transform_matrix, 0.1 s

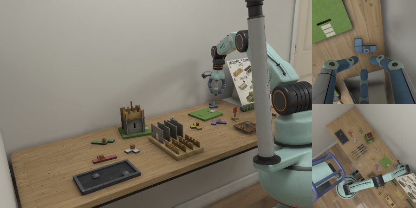R 631 -170 93, 11 -2 -99, 75 -65 9, 30, tips 0 -23 147, 20 12 146, -20 12 146. Base. Camera -744 939 607, 85 -43 -31, -46 -88 -5
matrix: 0.650 0.752 0.109 0.631 0.758 -0.652 -0.015 -0.170 0.060 0.092 -0.994 0.093; gripper: 0.030; thumb: 0.000 -0.023 0.147; index: 0.020 0.012 0.146; middle: -0.020 0.012 0.146
base: 0.000 0.000 0.000

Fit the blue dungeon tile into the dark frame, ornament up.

matrix: 0.647 0.756 0.096 0.643 0.760 -0.650 -0.007 -0.166 0.057 0.078 -0.995 0.074; gripper: 0.031
